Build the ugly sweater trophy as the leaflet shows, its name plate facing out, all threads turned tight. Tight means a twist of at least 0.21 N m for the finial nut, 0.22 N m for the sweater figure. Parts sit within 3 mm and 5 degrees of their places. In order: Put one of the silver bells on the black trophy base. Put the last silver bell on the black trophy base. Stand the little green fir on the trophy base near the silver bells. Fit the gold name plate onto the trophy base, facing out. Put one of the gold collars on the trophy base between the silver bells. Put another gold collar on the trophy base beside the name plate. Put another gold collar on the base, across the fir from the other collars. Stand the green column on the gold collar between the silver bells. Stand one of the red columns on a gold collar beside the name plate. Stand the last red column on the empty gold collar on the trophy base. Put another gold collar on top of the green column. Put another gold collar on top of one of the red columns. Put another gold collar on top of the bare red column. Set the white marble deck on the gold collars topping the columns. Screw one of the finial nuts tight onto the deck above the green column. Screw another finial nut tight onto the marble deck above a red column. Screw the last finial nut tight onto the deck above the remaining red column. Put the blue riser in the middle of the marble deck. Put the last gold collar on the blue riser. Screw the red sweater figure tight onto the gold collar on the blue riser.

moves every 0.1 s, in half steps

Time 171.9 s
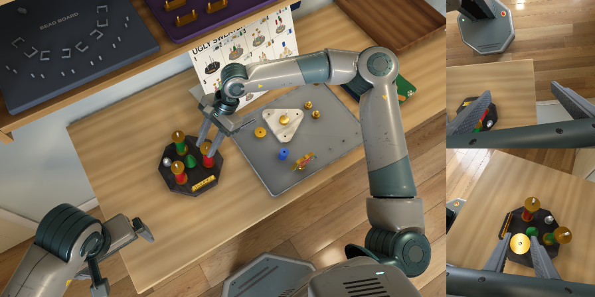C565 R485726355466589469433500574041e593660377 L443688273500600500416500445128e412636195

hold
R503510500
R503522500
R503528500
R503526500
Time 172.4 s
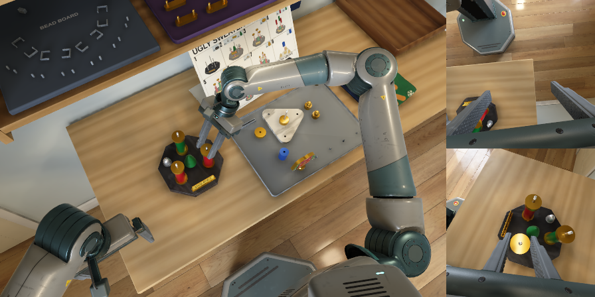C565 R485730355466589469433500574041e593662378 L443688273500600500416500445128e412636195

R503516500
R503506500
hold
hold
hold
R503500500500500500510
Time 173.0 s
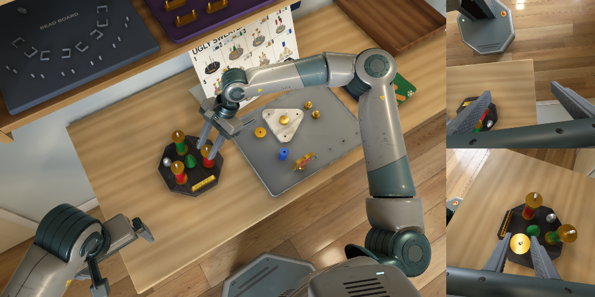C565 R485731355466589469433500574046e593663378 L443688273500600500416500445128e412636195

hold
hold
hold
R513492509
R532484527e529496501
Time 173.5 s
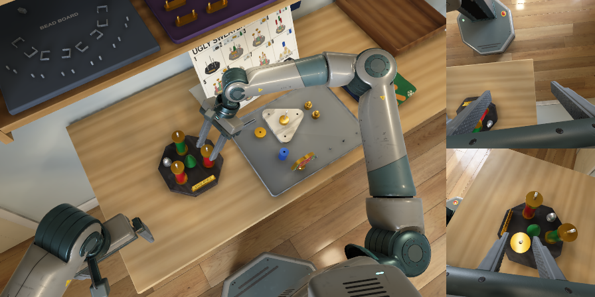C565 R486731356466589469433500574051e593663378 L443688273500600500416500445128e412636195

R560484547
R587492561
R606506568
R615520569e601530503
R618528569e599532499
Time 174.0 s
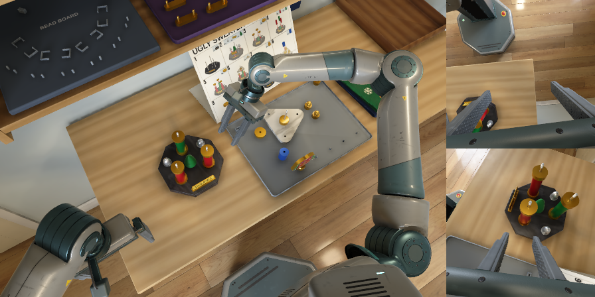C565 R505731369466589469433500574051e610666379 L443688273500600500416500445128e412636195

R618530566e597532495
R618532566e595534491
R616532565
R618532566
R618532566
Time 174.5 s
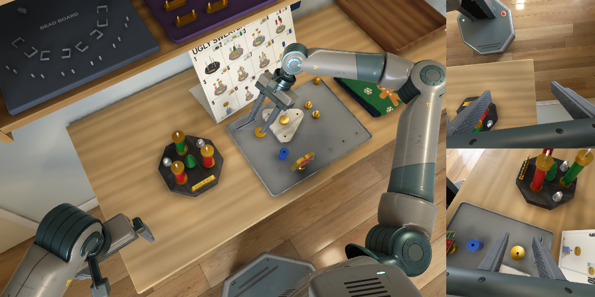C565 R527738382466589469433500574051e631673377 L443688273500600500416500445128e412636195

R616532565
R614532564e565528480
R603528558e555520480
R586522548
R561516531
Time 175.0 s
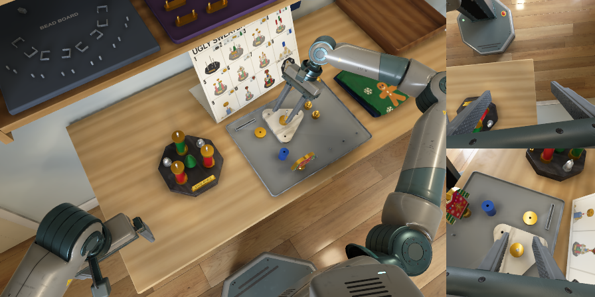C565 R552745397466589469433500574051e646679372 L443688273500600500416500445128e412636195

R533508516
hold
hold
hold
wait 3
R497498498
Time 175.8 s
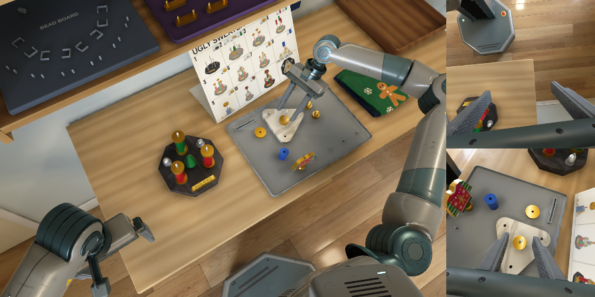C565 R554746398466589469433500574051e648680371 L443688273500600500416500445128e412636195

hold
hold
hold
hold
R501516498500500500495
R502534497
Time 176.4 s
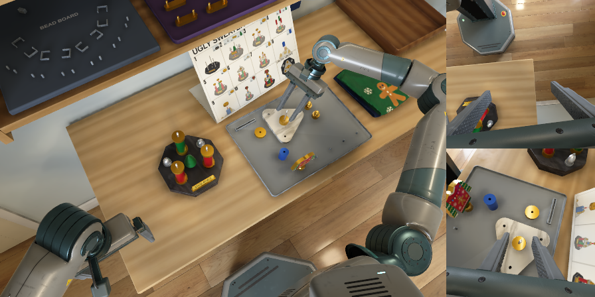C565 R554746398466589469433500574046e648681372 L443688273500600500416500445128e412636195

R502546497
R501548498
R501540498
R500532497
R500518497
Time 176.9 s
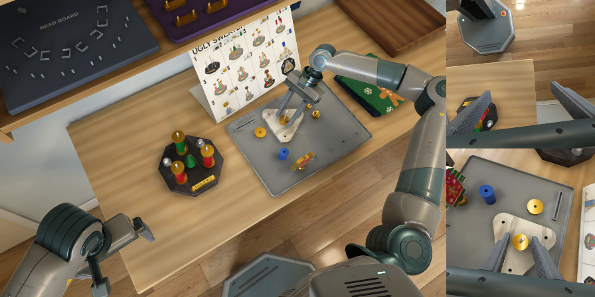C565 R554756398466589469433501574046e647684372 L443688273500600500416500445128e412636195

hold
hold
hold
R501498498500500500460
R501498498500500500460
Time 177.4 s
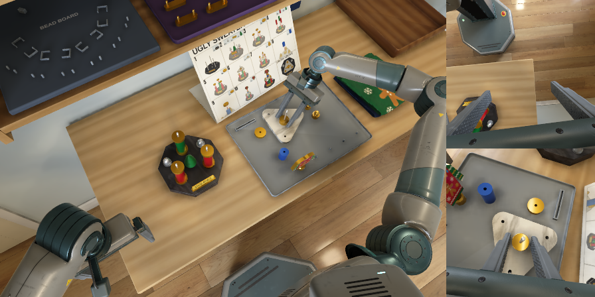C565 R554757398466589469433500574035e647685372 L443688273500600500416500445128e412636195

R501498498500500500465
hold
R501494498
R500470497500504500500
R493442495500506500500e500476497
R467418484502510501500e490464500
R440410467502512501500e474456506
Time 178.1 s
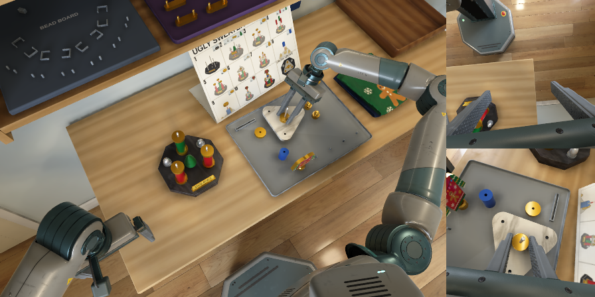C565 R553750397465589470436500576035e648682372 L443688273500600500416500445128e412636195

R416414456500516500500e460456511
R405420450500516500500e448456515
R399426448500516500500e444454514
R398426447500516500500e436452514
R400426447499516502500e433450512
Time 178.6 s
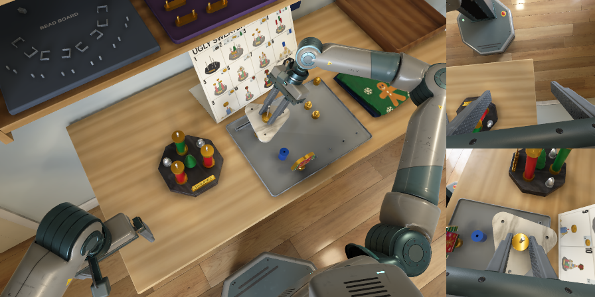C565 R533734388463589475445500583035e638672374 L443688273500600500416500445128e412636195

R400426447499516502500e430448509
R400426447500516503500e427446507
R400426447502516501500e422444503
R400428447502516501500e417444500
R399430448500516500500e412444497
